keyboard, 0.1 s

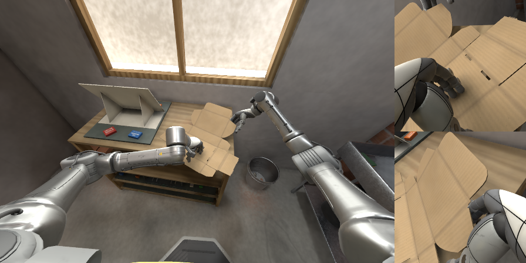R 209 536 563, -52 68 -52, -30 42 86, 58, tips 12 13 134, 24 88 135, 7 88 135, -11 89 131. L -14 593 408, -6 100 -7, -63 -9 -77, 63, tips 12 -11 134, 25 -90 135, 6 -91 135, -11 -92 131. Base. Head 3 45. Camera 1394, 0 71 71, 100 0 0

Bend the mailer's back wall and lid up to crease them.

R> a6 f3 s6 q2 j3 x1
